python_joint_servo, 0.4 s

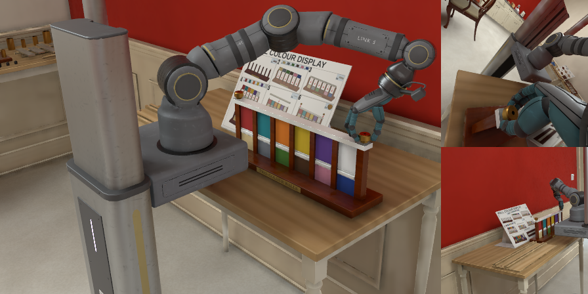R joints 21 63 -55 59 36 113 159, 337 -318 970, 1 0 -100, -68 74 0, 25, tips 14 19 104, 20 56 105, 5 57 105. Torso joints 577. Base. Camera -606 -1000 1461, 56 72 -41, 78 -63 -5
arm.servo_j([0.364, 1.100, -0.967, 1.038, 0.629, 1.971, 2.769])
arm.gripper.move(0.025)
arm.move_thumb(0.014, 0.019, 0.104)
arm.move_index(0.020, 0.056, 0.105)
arm.move_middle(0.005, 0.057, 0.105)
torso.move(0.577)
base.move(0.000, 0.000, 0.000)

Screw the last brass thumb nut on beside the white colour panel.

arm.servo_j([0.007, 0.914, -0.991, 1.428, 0.164, 1.451, 2.002])
arm.gripper.move(0.037)
arm.move_thumb(0.013, 0.014, 0.104)
arm.move_index(0.020, 0.064, 0.105)
arm.move_middle(0.005, 0.064, 0.105)
